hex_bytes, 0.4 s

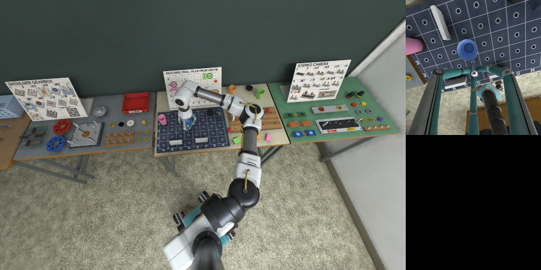R -105 898 532, 0 100 0, 77 0 -63, 11, tips 0 -11 199, 12 7 199, -9 6 199. Base. Head -36 62. Camera 1031, 0 89 46, 100 0 0

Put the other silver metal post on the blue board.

52356083B7EF80C761FFF8008008007F57F27EF8048137FF800800800800800
